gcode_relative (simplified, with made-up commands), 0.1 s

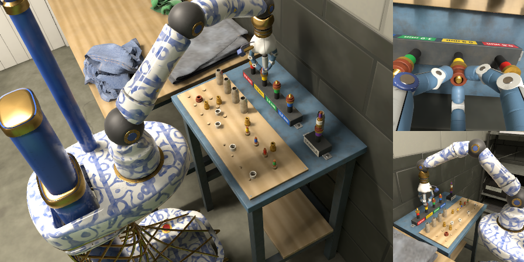R 595 132 101, -1 0 -100, 42 91 0, 18, tips 0 -17 146, 14 9 146, -15 8 146. Base. Camera 1 -877 1101, 19 65 -74, 89 -43 -14

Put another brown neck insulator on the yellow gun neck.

G91 G1 X0.6 Y0.1 Z-1.5 A0.0 B0.0 C0.0 S2.7
